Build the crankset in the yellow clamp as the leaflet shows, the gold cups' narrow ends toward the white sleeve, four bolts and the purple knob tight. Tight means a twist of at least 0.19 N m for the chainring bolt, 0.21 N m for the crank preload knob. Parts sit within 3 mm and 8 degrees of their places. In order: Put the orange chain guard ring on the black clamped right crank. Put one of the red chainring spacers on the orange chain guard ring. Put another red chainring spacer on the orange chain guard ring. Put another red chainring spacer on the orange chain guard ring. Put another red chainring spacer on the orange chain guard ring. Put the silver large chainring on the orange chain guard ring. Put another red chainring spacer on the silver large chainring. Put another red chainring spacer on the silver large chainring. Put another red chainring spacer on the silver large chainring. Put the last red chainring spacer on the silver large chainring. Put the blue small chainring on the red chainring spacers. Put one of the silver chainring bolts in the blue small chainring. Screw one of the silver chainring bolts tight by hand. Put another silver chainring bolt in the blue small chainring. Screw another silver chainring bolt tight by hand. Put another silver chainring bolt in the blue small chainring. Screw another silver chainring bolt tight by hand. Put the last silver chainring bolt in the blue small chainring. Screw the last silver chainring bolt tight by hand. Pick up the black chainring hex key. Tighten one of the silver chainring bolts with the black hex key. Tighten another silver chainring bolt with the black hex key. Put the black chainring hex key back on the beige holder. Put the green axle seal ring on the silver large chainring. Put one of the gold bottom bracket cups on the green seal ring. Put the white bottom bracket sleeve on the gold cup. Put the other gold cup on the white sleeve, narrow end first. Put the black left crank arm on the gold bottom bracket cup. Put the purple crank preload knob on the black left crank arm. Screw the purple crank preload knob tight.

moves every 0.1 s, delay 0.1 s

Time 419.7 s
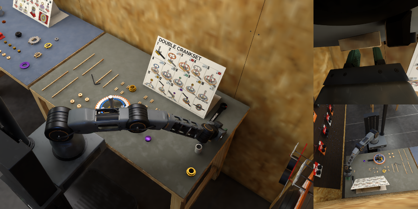C551 R587822465558561553432500574034e483751431

R498481500500499500500
R494468501500498500500
R486463503500496500500
R472463507500491500500
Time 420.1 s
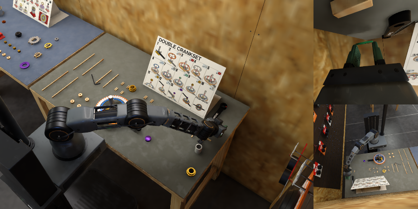C551 R584811465557561555430500572034e482738431

R457468511500487500500
R447475513500484501500
R442482514500483501500
R440487514500482501500
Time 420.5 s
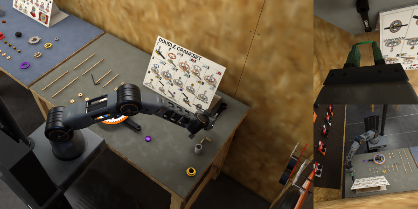C551 R564800470545561565417500556034e474717431

R440489515500481501500
R439490515500481500500
R439490514500481500500
R439490514500481501500
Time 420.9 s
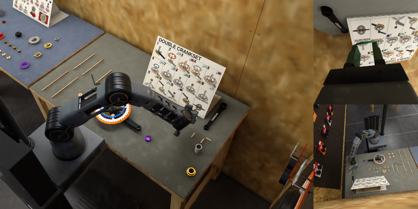C551 R542796475529561573407501536034e468706431

R439490514500481501500
R439490513500481501500
R439490513500482500500
R439490513500482500500
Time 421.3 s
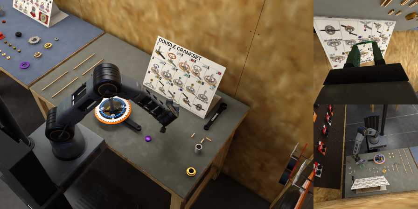C551 R514790481507562578400500508034e456694433

R439490513500481501500
R439490513500481501500
R439490512500481501500
R439490512500481500500
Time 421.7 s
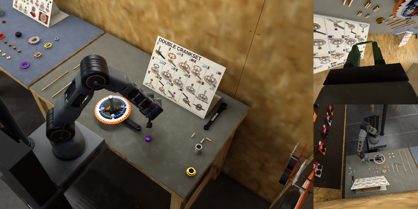C551 R488786486486562577402500482034e446686434

R439490512500481500500
R439490512500482501500
R440490511500482501500
R442490510500482500500
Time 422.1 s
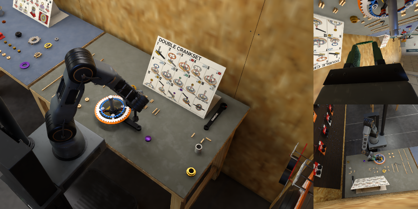C551 R466782490469562572408500461034e437682436

R446491510500483500500
R455496508500486501500
R467502506500490501500
R482508503500494501500
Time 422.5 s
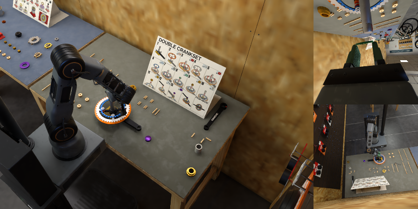C551 R445779494454562564419500442034e427678437

R492511501
R498508500500499500500
hold
hold
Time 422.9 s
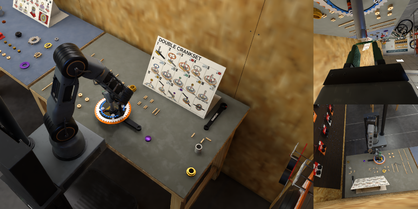C551 R442783494451562562421500438034e429679439

hold
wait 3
R501501501
R501503502
R502504503
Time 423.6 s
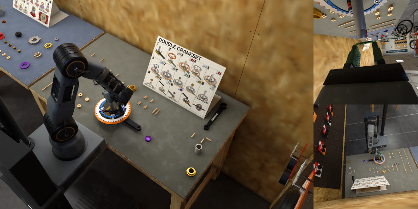C551 R442783494452562562421500439034e429679439

R501505503
R501505502
R500506500
R500506500
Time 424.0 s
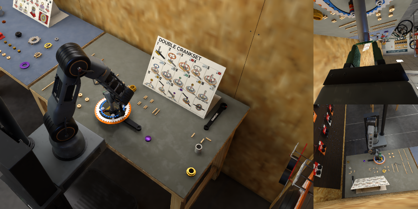C551 R443785495451562562421500438034e431680441

R501505500
hold
hold
R501501501
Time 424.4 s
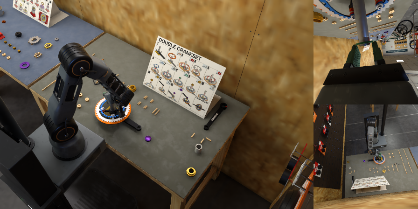C551 R442787495451562562421500438033e432681442

R501507501
R501514501
R501521501
R501526501
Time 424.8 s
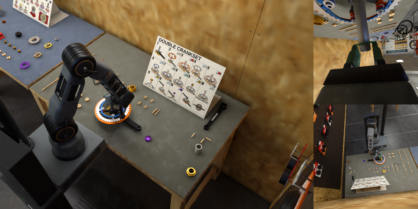C551 R442791495451562562421500438033e435682443

R501530501
R501532499
R502532499
R503530498
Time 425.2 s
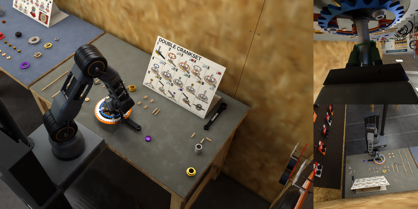C551 R441803496451560563421501438024e446691451

R506524497
R502500501500500500500 B500500500
hold
hold
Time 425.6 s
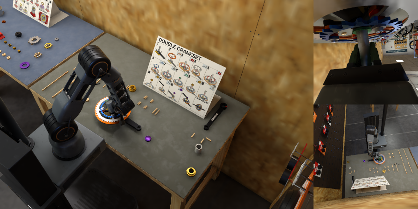C551 R441804496451561562421499438023e445691451

hold
hold
R501500500500500500500 B500500500
hold
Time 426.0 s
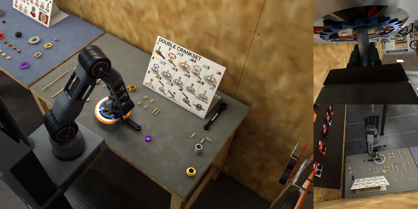C551 R441804496451561562421499439023e446691451

hold
hold
R500500500
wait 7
R500500500500500500522
hold
hold
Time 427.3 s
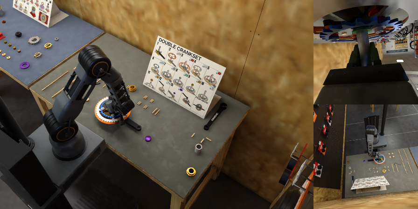C551 R441804496451561562421499439023e446691451

hold
hold
hold
hold
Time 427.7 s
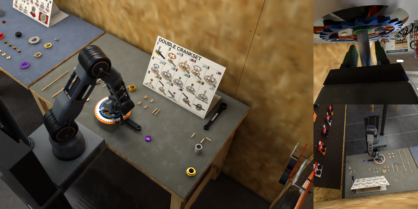C551 R441804496451561562421499439045e446691451

hold
R500488501501500501505
R501475501502500501500
R501460501
R501451501
